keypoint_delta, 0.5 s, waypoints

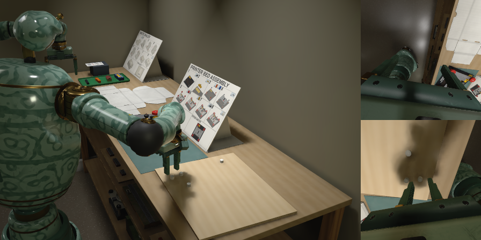R -26 667 1063, 0 100 0, -72 0 -69, 36. L -555 483 1607, 0 100 0, 94 0 35, 110. Base. Camera 720, 0 41 91, 100 -1 0

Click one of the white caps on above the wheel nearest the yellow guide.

R502502499501501499501501499 L504499497499500501499499501 B501504500
